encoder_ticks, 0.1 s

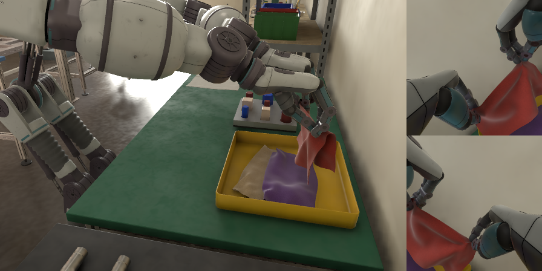R joints 115 59 -107 88 -142 25 -122, 922 -386 995, 41 0 -91, 90 16 41, 0, tips 21 67 148, 32 80 154, 6 67 151. L joints 96 7 -81 75 14 -66 69, 920 -198 978, 41 0 -91, -90 16 -41, 0, tips 21 -47 154, 30 -63 155, 6 -60 154. Torso joints 470. Base. Camera 840 -1034 1303, -20 86 -47, 97 23 0
3360,2716,835,3052,430,2331,658,0,21,67,148,32,80,154,6,67,151,3142,2124,1130,2903,2207,1302,2829,0,21,-47,154,30,-63,155,6,-60,154,470,0,0,2048

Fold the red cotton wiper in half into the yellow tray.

3335,2690,853,3005,400,2308,673,0,26,90,135,30,59,146,7,64,149,3139,2110,1129,2853,2186,1343,2831,0,24,-75,144,29,-45,148,6,-52,151,470,0,0,2048
